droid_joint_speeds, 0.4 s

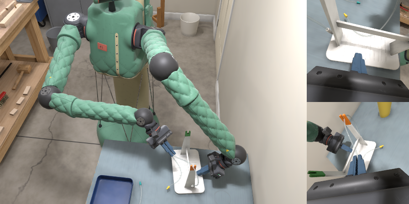R joints 81 -8 -84 84 -123 49 52, 688 527 143, 28 73 -63, 78 -55 -29, 3. L joints 117 18 133 89 70 86 -161, 682 665 28, 20 -66 -73, -95 -30 0, 0. Torso joints 561. Camera 1416 666 1245, -66 -21 -72, -29 96 0

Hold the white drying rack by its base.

[0.00, 0.00, 0.00, 0.00, 0.00, 0.00, 0.00, 0.86, 0.00, 0.00, 0.00, 0.00, 0.00, 0.00, 0.00, 1.00, 0.000]
